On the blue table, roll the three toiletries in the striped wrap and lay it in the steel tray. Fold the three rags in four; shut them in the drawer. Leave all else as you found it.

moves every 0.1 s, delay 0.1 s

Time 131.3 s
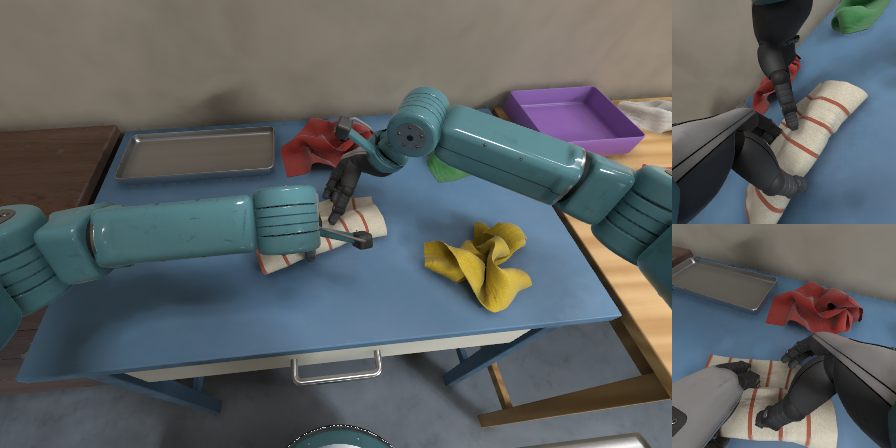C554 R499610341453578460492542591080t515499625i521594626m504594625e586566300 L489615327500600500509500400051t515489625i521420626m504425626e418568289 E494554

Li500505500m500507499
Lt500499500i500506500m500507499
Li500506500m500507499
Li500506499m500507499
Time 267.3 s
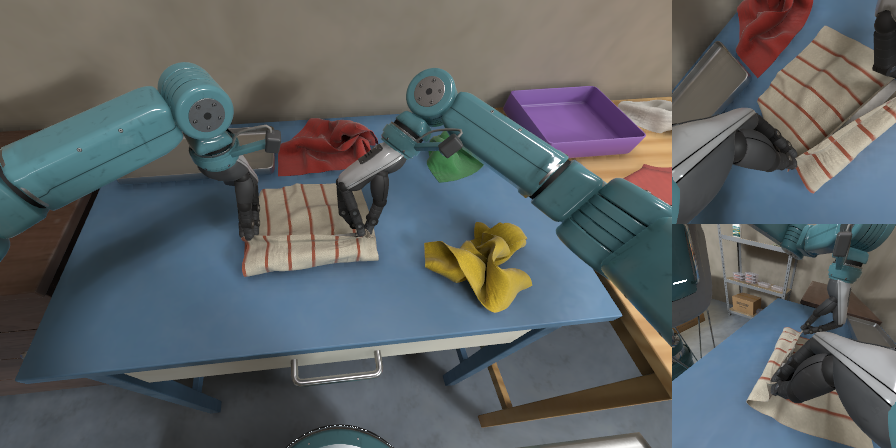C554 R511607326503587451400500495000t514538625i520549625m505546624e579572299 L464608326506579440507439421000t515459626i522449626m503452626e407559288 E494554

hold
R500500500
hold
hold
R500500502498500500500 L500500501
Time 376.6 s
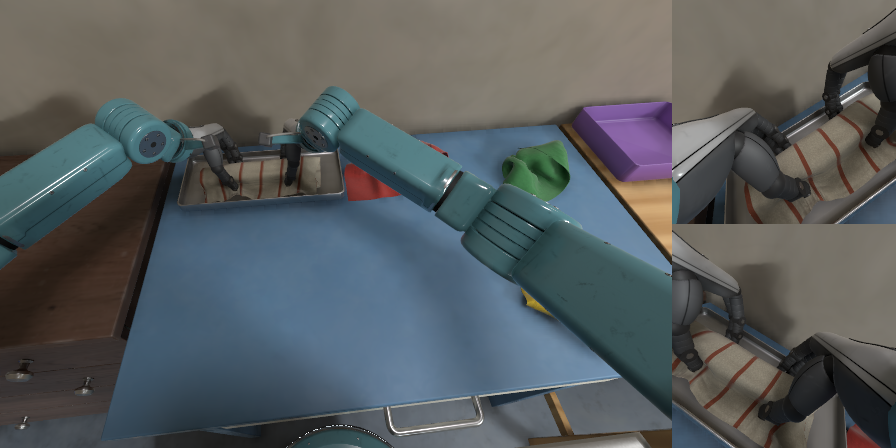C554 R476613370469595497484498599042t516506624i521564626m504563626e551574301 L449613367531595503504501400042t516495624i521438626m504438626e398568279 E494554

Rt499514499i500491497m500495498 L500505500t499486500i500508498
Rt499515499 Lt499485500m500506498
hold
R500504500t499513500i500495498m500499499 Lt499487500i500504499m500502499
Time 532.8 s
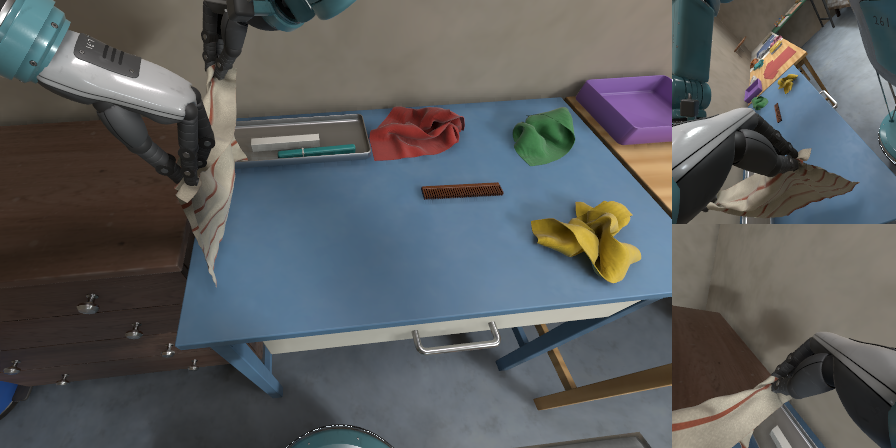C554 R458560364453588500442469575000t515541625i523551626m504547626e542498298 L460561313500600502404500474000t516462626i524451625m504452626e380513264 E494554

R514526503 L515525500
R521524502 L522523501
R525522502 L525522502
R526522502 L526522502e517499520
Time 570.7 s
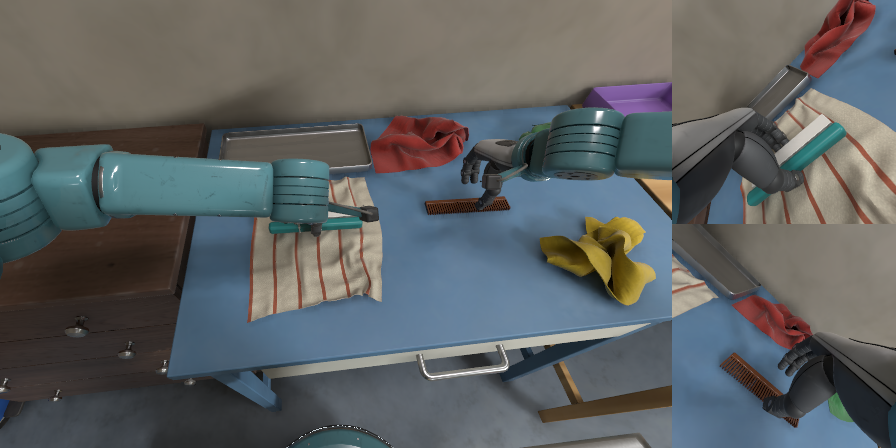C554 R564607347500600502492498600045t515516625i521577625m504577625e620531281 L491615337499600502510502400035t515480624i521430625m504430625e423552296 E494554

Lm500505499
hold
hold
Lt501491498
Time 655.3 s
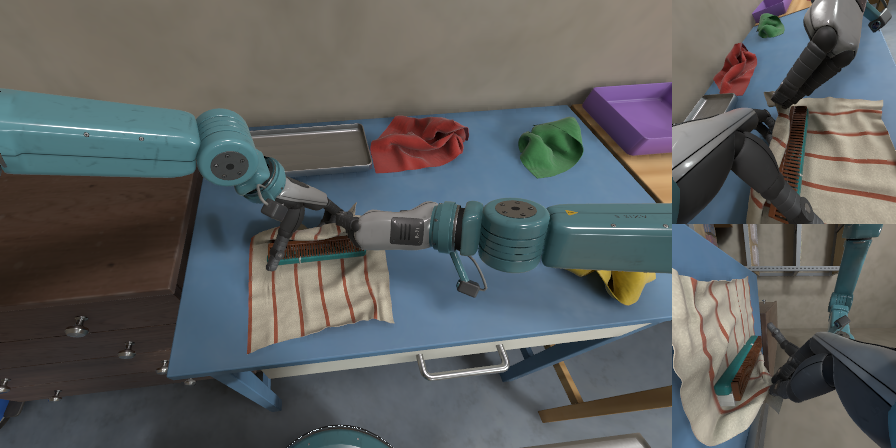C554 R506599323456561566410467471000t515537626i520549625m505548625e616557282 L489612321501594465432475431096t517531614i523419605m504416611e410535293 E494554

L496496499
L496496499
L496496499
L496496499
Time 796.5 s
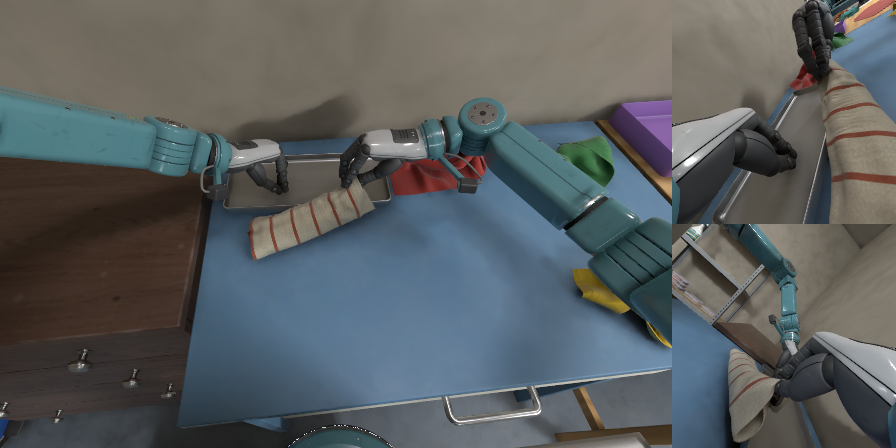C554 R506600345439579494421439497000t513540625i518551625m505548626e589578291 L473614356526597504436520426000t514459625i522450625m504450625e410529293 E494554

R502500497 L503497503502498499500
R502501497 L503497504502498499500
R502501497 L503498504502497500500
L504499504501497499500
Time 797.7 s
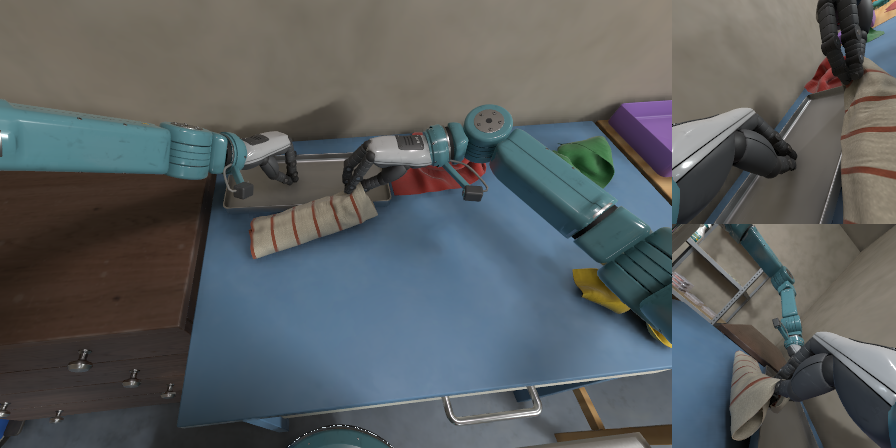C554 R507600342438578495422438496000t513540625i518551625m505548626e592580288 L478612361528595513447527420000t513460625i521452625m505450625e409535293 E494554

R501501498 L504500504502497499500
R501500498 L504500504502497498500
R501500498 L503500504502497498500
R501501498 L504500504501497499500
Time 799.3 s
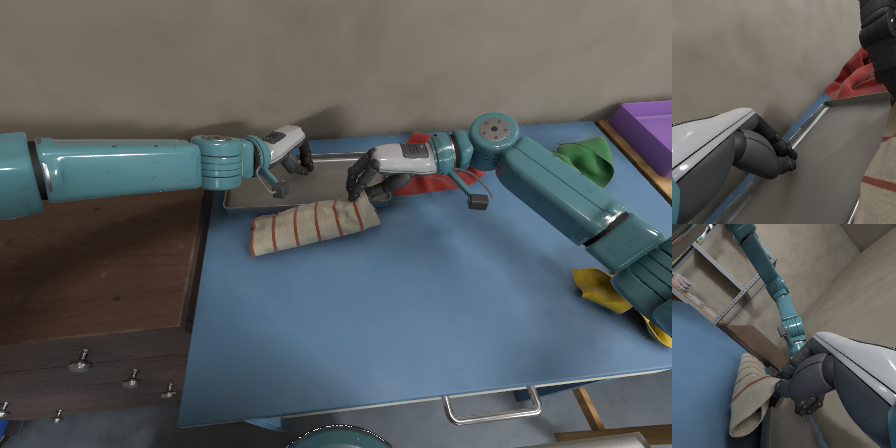C554 R509602339438579495422438496000t513540625i518551625m505548626e595580286 L486612368530592527464537414000t513460624i522452625m505450625e411549293 E494554

R501501498 L504501504502497499500
R501502498 L503501504501497499500
L503501504501498499500
R501501499 L504501504502498499500
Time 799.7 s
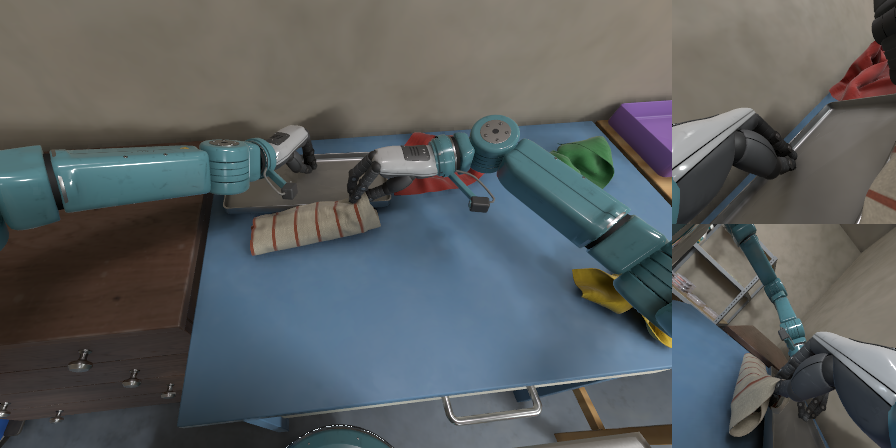C554 R509602338438578495422438496000t513540625i518551625m505548626e596580285 L487613370531590530469539413000t513460624i522452625m505450625e412552292 E494554

R501501498 L504501504502497499500i501498500
R501502498 L504501504502497499500
R501502498 L504501504501497499500
L502501504501498499500i500497500
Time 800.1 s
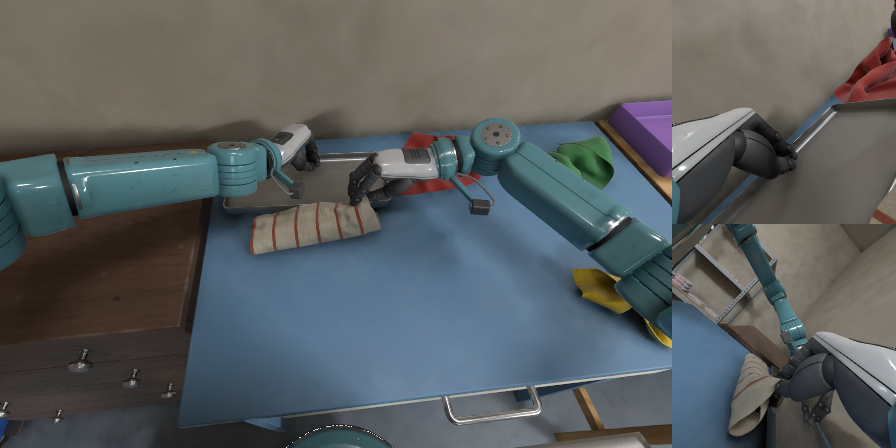C554 R510603338438578495422438496000t513540625i518551625m505548626e596581285 L489613372531589533473542413000t513460624i522452625m505450625e414556292 E494554

R501501499 L502500505501499499500i500497500
R501502499 L501501505t501497498
R501503499 L501500506500499500500
L500500506m500501500
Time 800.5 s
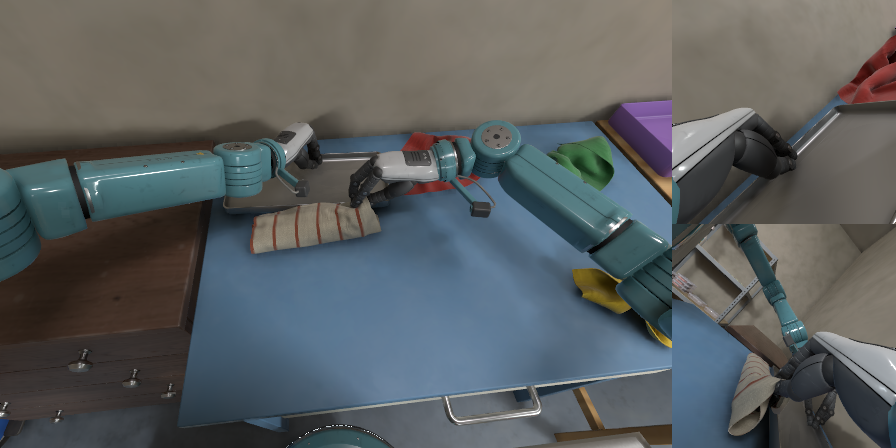C554 R510604337438578495422438496000t513540625i518551625m505548626e596581284 L490613374532588535475543413000t513460624i522452625m505450625e416557292 E494554

R500502499 L499500506
R500503499 L499501506
R500503500 L499501506
R501502500 L499501506
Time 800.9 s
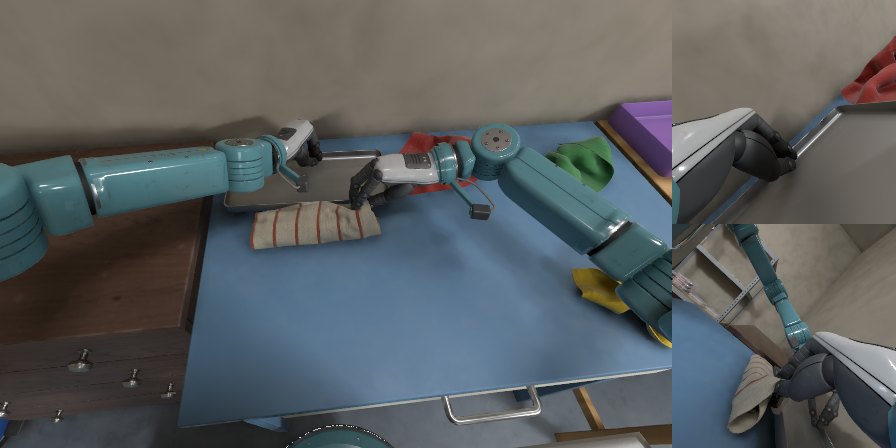C554 R510605337438578495422438496000t513540625i518551625m505548626e596581284 L490613377531588535476543413000t513461623i522452625m505452625e417557293 E494554

R501502500 L499501506
R501502500 L499501507
R500502500 L500501507
R501503499 L500501506
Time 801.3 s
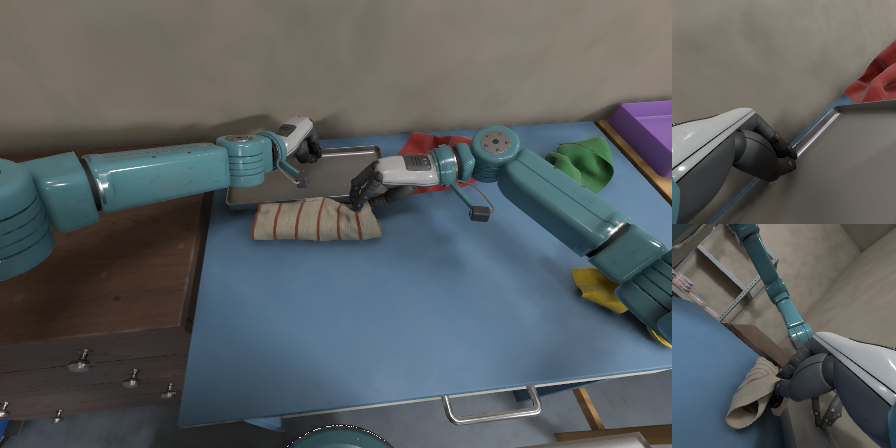C554 R510606337438578495422438496000t513540625i518551625m504548626e596582284 L489613379531588535476543413000t513461623i522452625m505452625e419557294 E494554

L500501505
R501502500 L499501505
L499501504i501498500
hold
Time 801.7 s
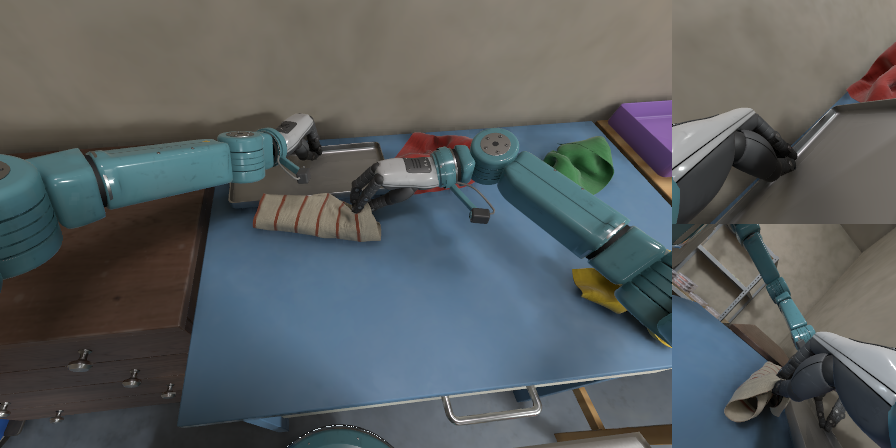C554 R511607337438578495422438496000t513540625i518551625m505548626e596582283 L489613381531588535476543413000t513461623i522452625m505452624e421556294 E494554

hold
Li500497500
Li500497500
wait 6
L499501498499502501500
R499499501 L499500494498504501500
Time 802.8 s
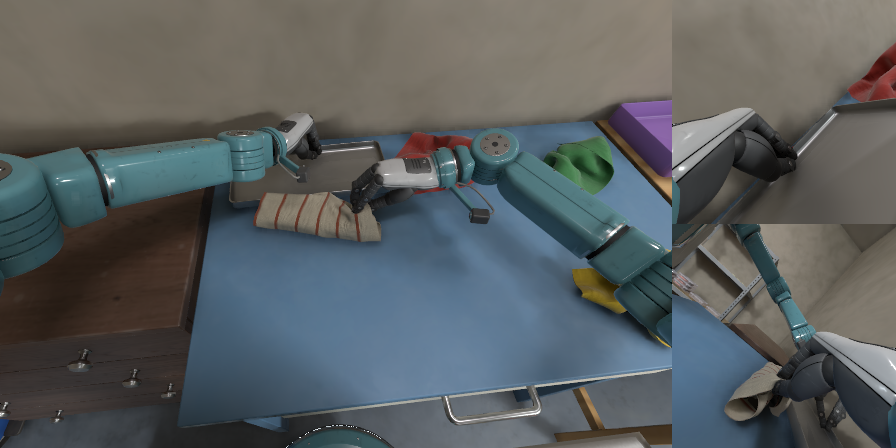C554 R511607337438578495422438496000t513540625i518551625m505548626e596582283 L489613381531588535475543413000t513461623i522452625m505452624e421556295 E494554

R499498501 L498498490496507502500
R499498501499499499500 L497497486495509503500
R499498501 L497497485495510503500
R498497502 L497498484495510503500
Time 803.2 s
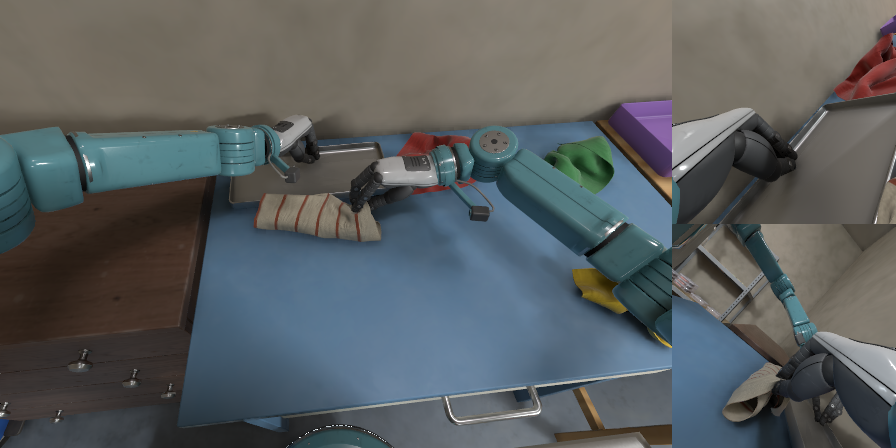C554 R510606337439579494421439496000t513540625i518551625m505548626e596582284 L488613376531591527465537414000t513461623i522452625m505451625e419550295 E494554

R498497502 L498498484495509503500
R498496502 L498499484496509502500
R498496502 L499500484496509502500
R498496502 L499500484496509502500
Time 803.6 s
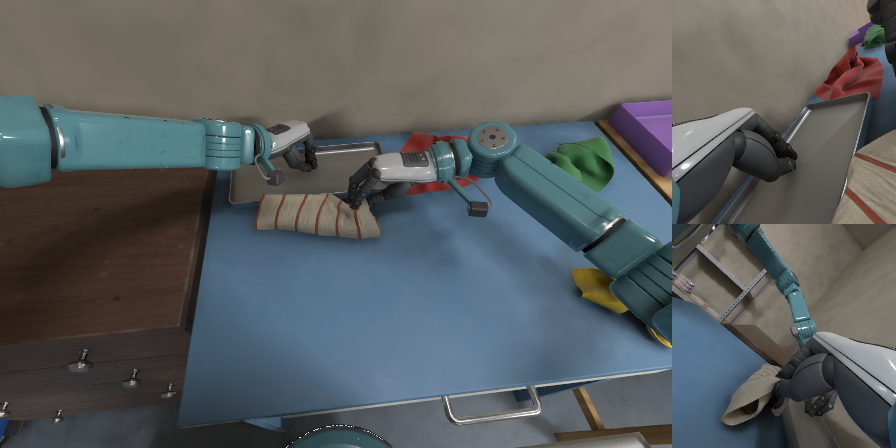C554 R510605338439579494421439496000t513540625i518551625m505548626e595581285 L487613369531594517452531418000t513461623i522452625m505451625e417540296 E494554

R498497502 L499499485496508502500i501497500
R498497502 L499499485496508502500t500497499
R498497502 L499500487496507502500
R499496502 L499502490497506501500
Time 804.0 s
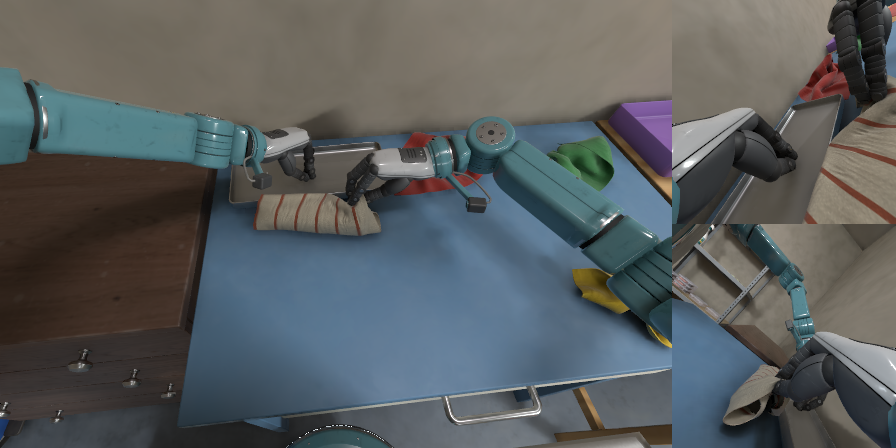C554 R509603339439579494421439496000t513540625i518551625m505548626e594581286 L487612363529595508442525423000t513461623i522452625m505451625e418533296 E494554

R499496502 L500504492498505500500
R498497502 L501504495499504500500
R498497502 L501504496499503500500
L500503498499502500500t501497499
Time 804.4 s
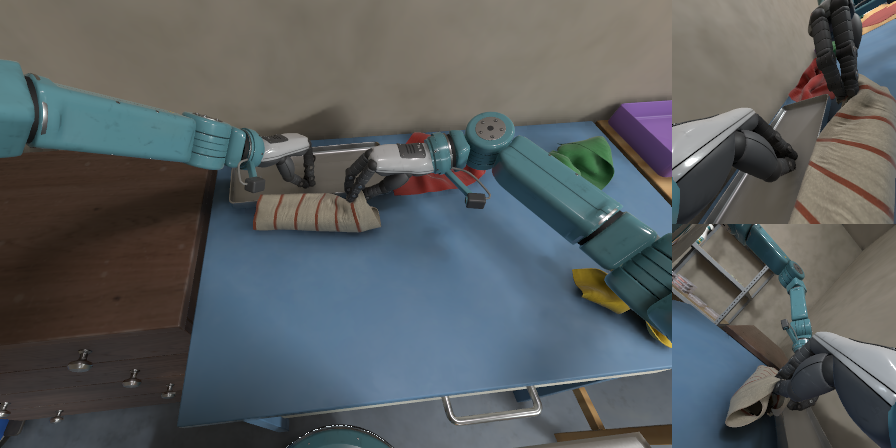C554 R508602339439579494421439496000t513540625i518551625m505548626e594580287 L487614359529596504436522426000t513461623i522452625m505451625e420531297 E494554

hold
L500500500i500497500
hold
hold
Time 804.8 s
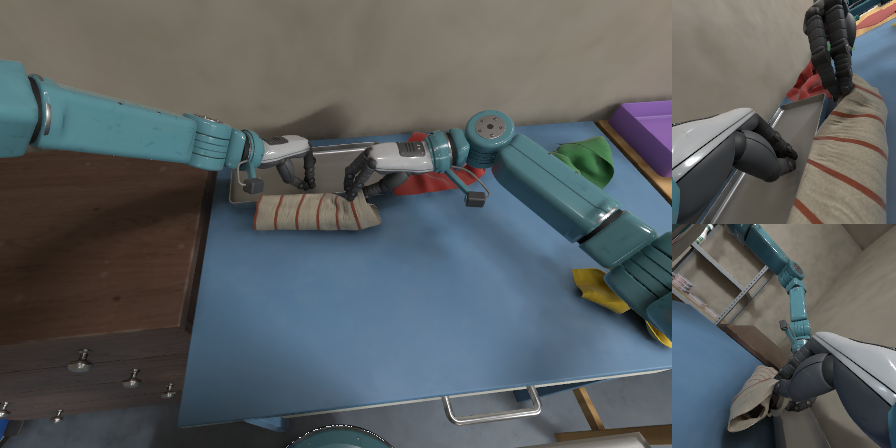C554 R508602340439579494421439496000t513540625i518551625m505548626e594580287 L487614359530596503435522427000t513461623i522452625m505451625e420531297 E494554

hold
Li501497500
Li501497500
hold
L500501500
L500502500
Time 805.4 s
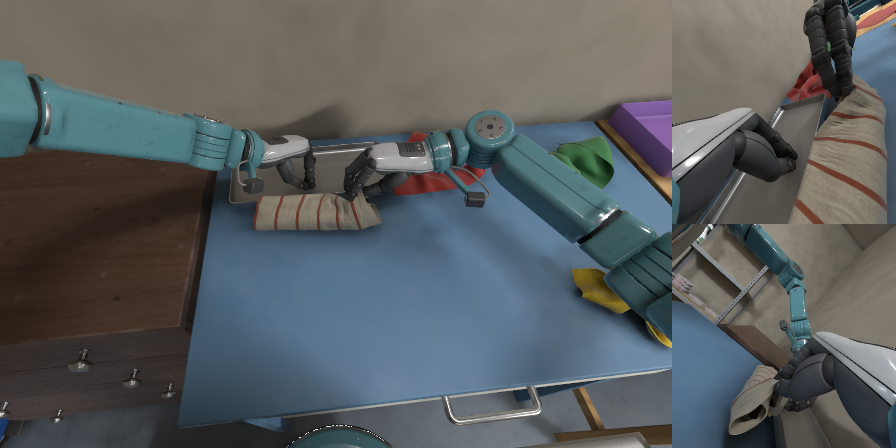C554 R508602340439579494421439496000t513540625i518551625m505548626e594580287 L487614359529596503435522427000t513461623i522452625m505451625e420531297 E494554

L500503500i500497500
L499504500500500501500
L499505500
L499506500
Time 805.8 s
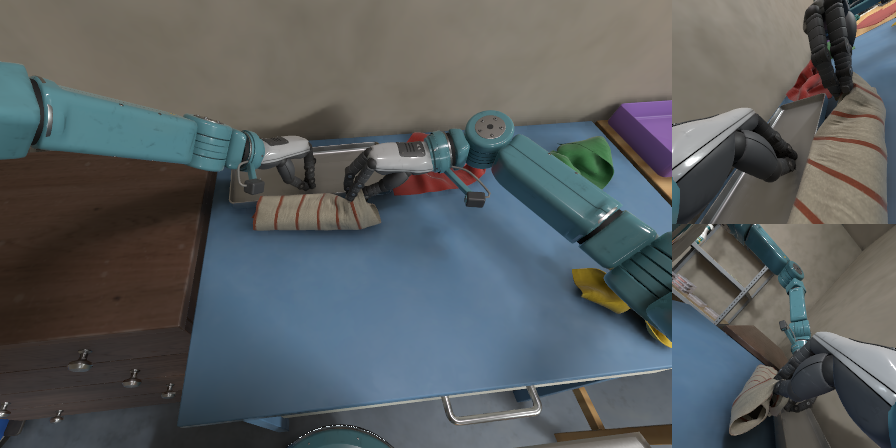C554 R508602340439579494421439496000t513540625i518551625m505548626e593580287 L487615359529596503435522427000t513461623i522452625m505451625e420531297 E494554

Li501497500
Lt501492498i500500499m500501500
Lt502490498i500502499
hold
Li499502499
R500499500 Lt502491497
hold
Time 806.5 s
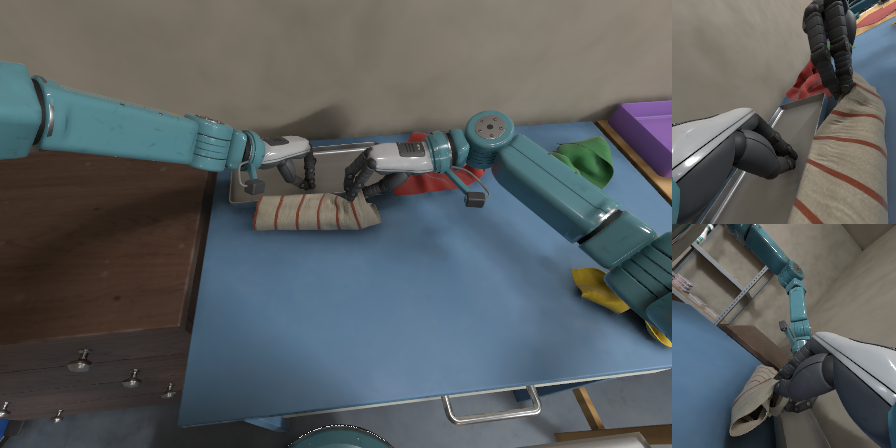C554 R508602340439579494421439496000t513540625i518551625m505548626e593580287 L487615359529596503435522427000t513459624i522453624m505451624e420531297 E494554

R501499500
R501498499 Lt503490497i499503498
R501498499
R501498499
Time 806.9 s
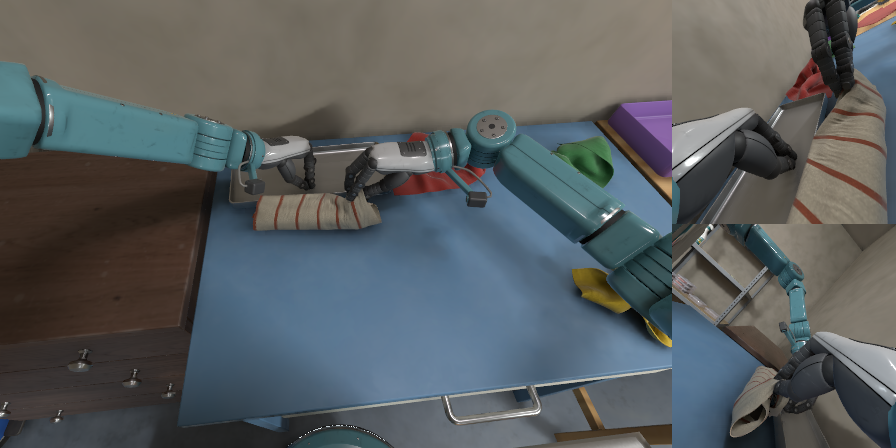C554 R508601339439579494421439496000t513540625i518551625m505548626e594580287 L487615359529596503435522427000t513459624i521453624m505451624e420531297 E494554

R502498499 Lm500502499
R502498499
R501498499
R501498499
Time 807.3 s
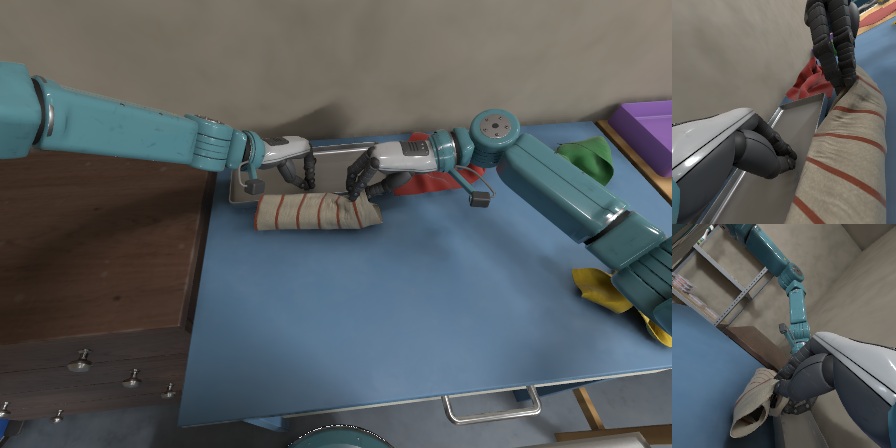C554 R509600339439579494421439496000t513540625i518551625m505548626e595580287 L487615359529596503435522427000t513459624i521453625m505451624e420531297 E494554

R501498499
R501498498
R501498498
R502498499
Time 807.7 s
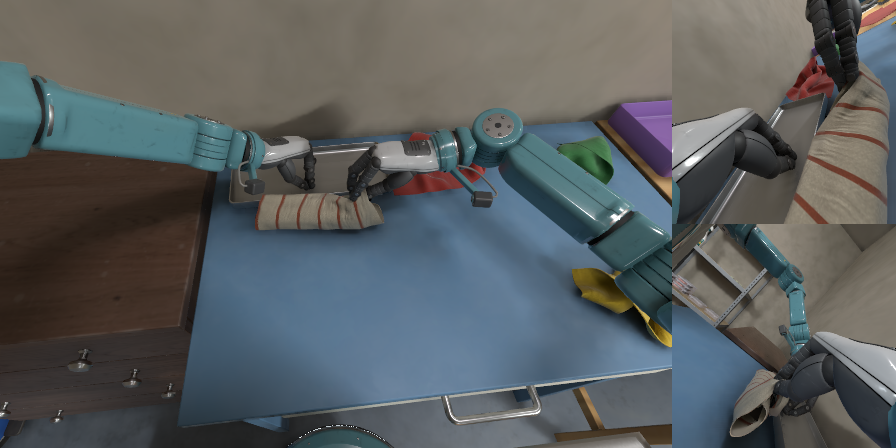C554 R509599338439579494421439496000t513540625i518551625m505548626e596579286 L487615359529596503435522427000t513459624i521453625m505451624e420531297 E494554

R502499499
R502499499
R501498499
R501498499
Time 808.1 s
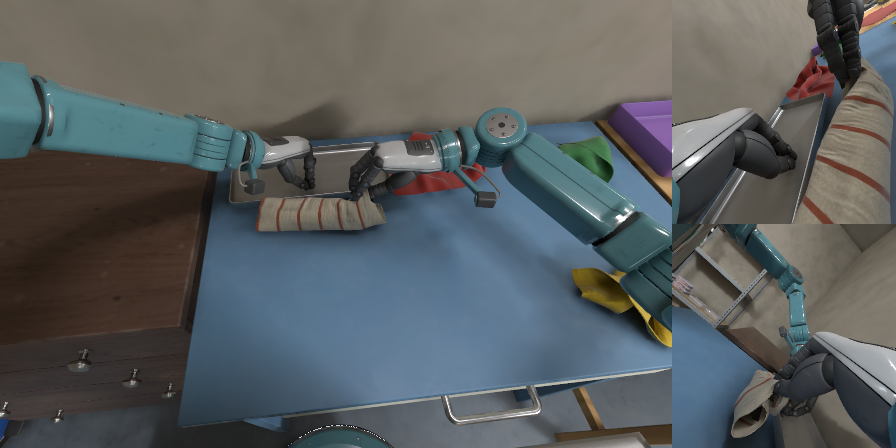C554 R510599337439579494421439496000t513540625i518551625m505548626e597579286 L487615359529596503435522427000t513459624i521453625m505451624e420531297 E494554

R501499499
R501499499500501501500
R501499499
R501499500500500500500
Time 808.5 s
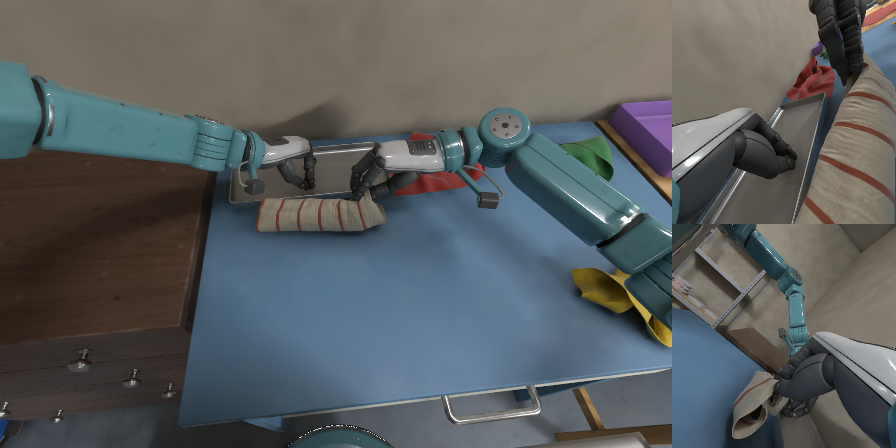C554 R510598336438579495422438497000t513540625i518551625m505548626e598579285 L487615359529596503435522427000t513459624i521453625m505451624e420531297 E494554

hold
hold
hold
hold
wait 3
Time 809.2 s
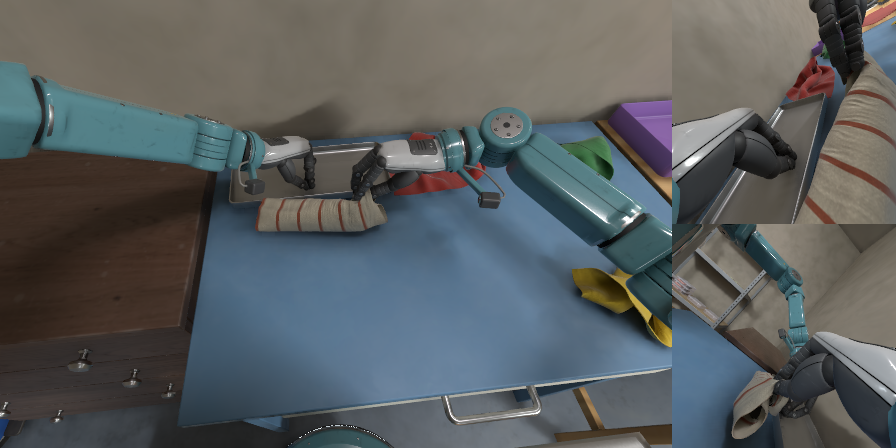C554 R511597336439579494421438496000t513540625i518551625m505548626e598579285 L487615359529596503435522427000t513459624i521453625m505451624e420531297 E494554

R500501500 L499505500
R501501499500501500500 L499503499
R501501497500502500500 L498501499
R502500496500503500500 L498498499
R502500495501503500500 L498496499499499500500
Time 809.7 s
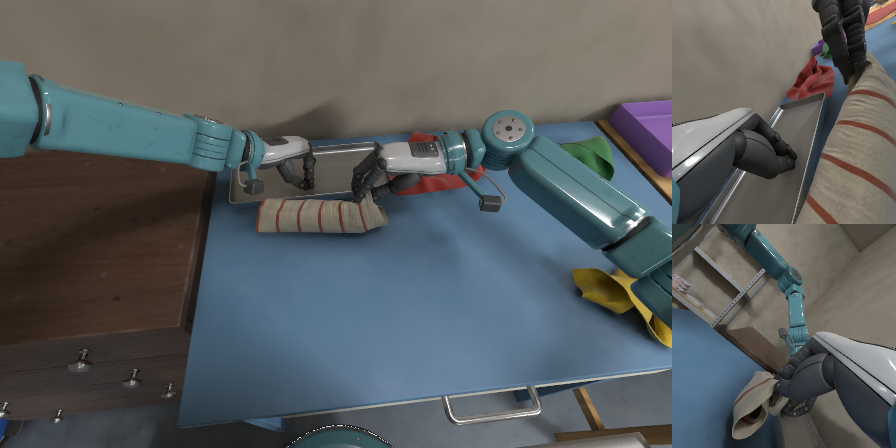C554 R511598335438579496421438498000t513540625i518551625m505548626e599579284 L486614359529596503435522427000t513459624i521453624m505450625e420531297 E494554

R502501495501503500500 L499495499
R503501495500503500500e509497495 L499495498
R502500496500503500500 L499494499500499500500
R502500496 L499494499
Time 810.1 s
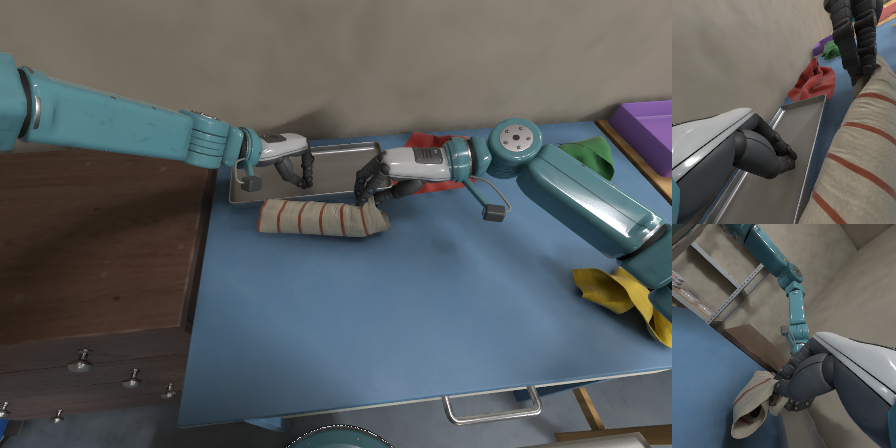C554 R512598333438579499421438501000t513540625i518551625m505548626e603579281 L486612358529596502436521426000t513459624i521453624m505450625e420529297 E494554

R502501495500502500500 L499494499
R503501495500503500500 L499495499
R503501495501503500500 L499494499500499500500t503494499i500501500m500501500
R502501495501503500500 L499495499t502496499i501499500
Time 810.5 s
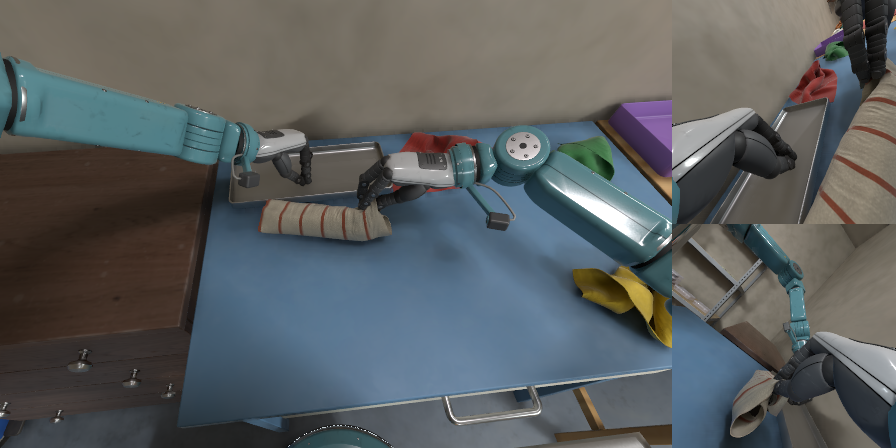C554 R513598332439579502421439504000t513540625i518551625m505548626e606579278 L485610358529596503437521425000t513459624i521453625m505450625e419526296 E494554

R501500495 L499495499t502496499m500501500
R502500496500502500500 L498495498499499500500t502498499i500499500
R502501496500503500500 L497495497i500498500m500501499
R501501496500503500500 L497496497500499500500
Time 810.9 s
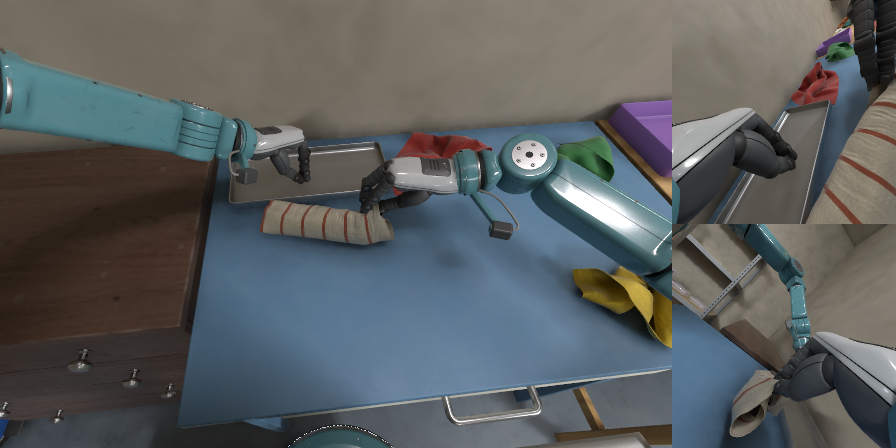C554 R514598330439579505421439506000t513540625i518551625m505547625e608578276 L485607357529596503438521424000t513460624i521452625m504450625e418524295 E494554

R501500496500503500500 L497496497500498500500i501499500
R501500496500502500500 L497496497t502496499
R502501496500502500500 L497496497499499500500
R502501497500502500500 L497496497499498500500i500498500
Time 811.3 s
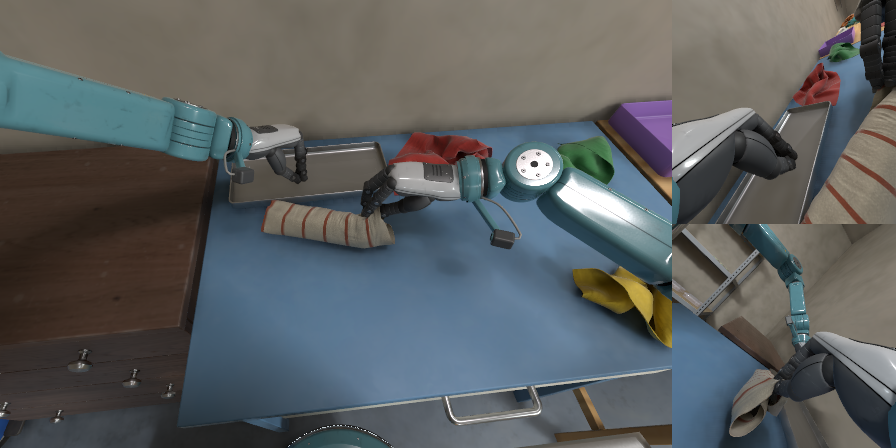C554 R514598328439579507422439509000t513540625i518551625m505547625e610578273 L483606356529596503440520423000t513460624i522452625m504450625e416522294 E494554

R501500497500503500500 L497497497t501497499
R501500497 L496497497499498500500
R501501496500502500500 L496497496
R501501496500502500500 L497497496500498500500
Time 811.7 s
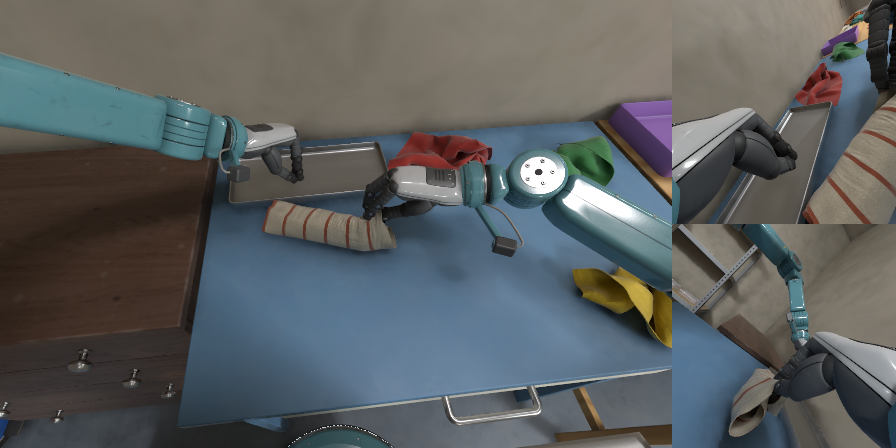C554 R515599327439579509422439512000t513540625i518551625m505547625e612577272 L482604354529596502442519421000t513460624i522452625m504450625e414521293 E494554

R501500496500502500500 L497496497500498500500
R501500497500503500500 L496497497499498500500i501498500
R501501497 L497497497499498500500
R501501497500502500500 L497497496
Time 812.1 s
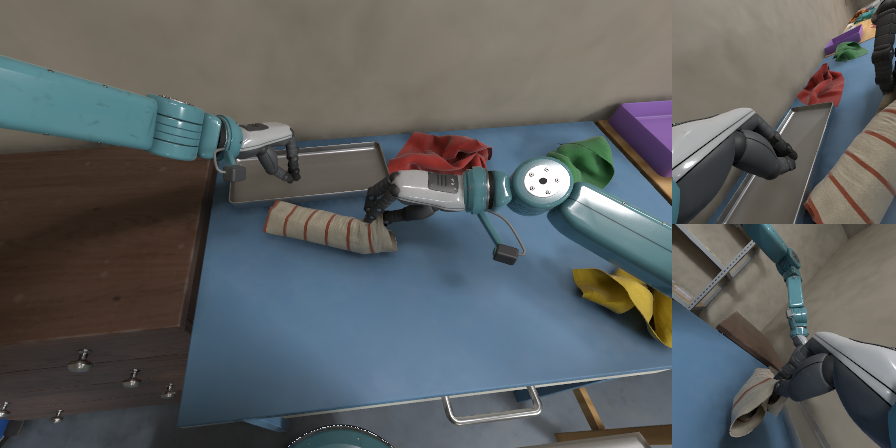C554 R515599325440579511422439515000t513540625i518551625m505547625e614577270 L480603353529596503444519419000t513460624i522452625m504450625e412519292 E494554

R501500497500502500500 L496497496500498500500i500497500
R501500497500503500500 L496497497499498500500
R501501497 L497497497
R501501497500502500500 L497496497499499500500t501498499
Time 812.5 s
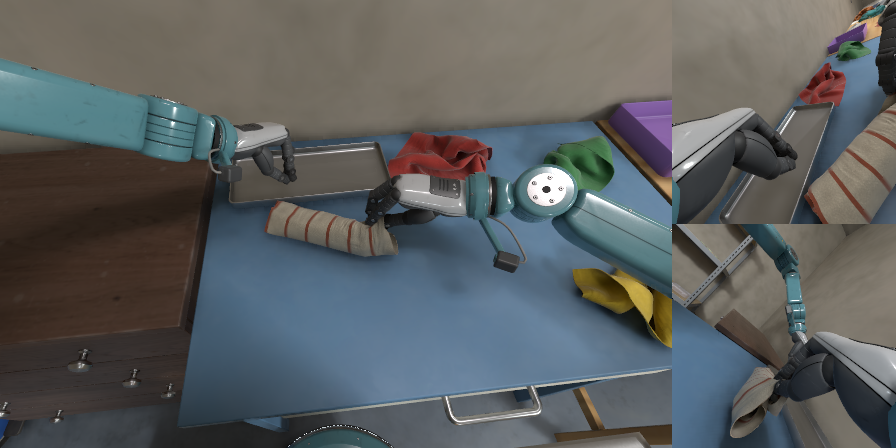C554 R516599324440579513423439517000t513540625i518551625m505547625e615576268 L479602352529596503446518418000t513460624i522452625m504450625e410518291 E494554

R501501496500502500500 L496497496500498500500
R501500496500503500500 L496497496500498500500i501497500
R501500497 L497497497499498500500
R501501498500502500500 L497496497499498500500
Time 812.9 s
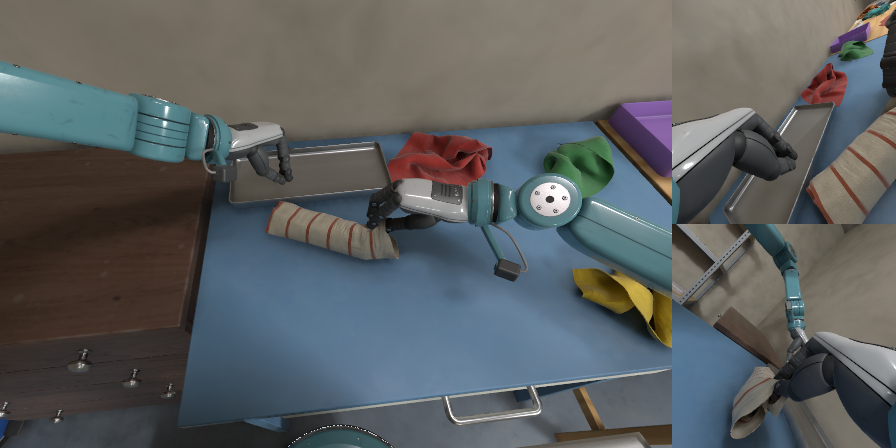C554 R516599323441579515424439520000t513540625i518551625m505547625e617575267 L477600350529596503448518416000t513460624i522452625m504450625e408517290 E494554

R501501498500502500500 L497497496499498500500
R501501497500502500500 L496497496
R501501497500502500500 L496497496500498500500
R501501498500502500500 L497498496500498500500
